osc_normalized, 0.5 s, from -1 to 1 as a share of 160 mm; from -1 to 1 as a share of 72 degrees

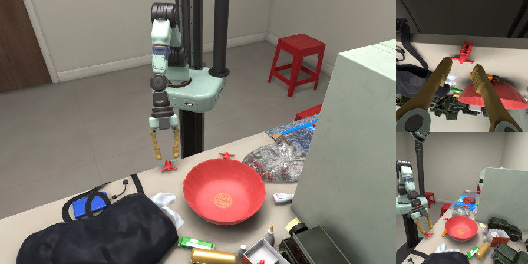R 402 104 799, 44 24 -87, -49 87 0, 35. Camera 1006 422 1428, -74 -26 -62, -33 94 0

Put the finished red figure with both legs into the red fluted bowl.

[0.045, 0.027, -0.178, -0.020, 0.037, -0.001, 0.29]
